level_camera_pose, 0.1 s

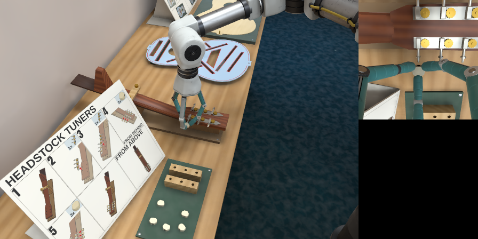R 24 741 753, 0 100 0, 68 0 -73, 13, tips 0 -12 199, 11 7 199, -12 7 199. Base. Camera 1668, 0 69 72, 100 0 0
R506685438500600500568500427013t500500500i500500500m500500500 B500500500

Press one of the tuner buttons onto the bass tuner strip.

R506685439500600500567500425000t500511496i485493494m515491494
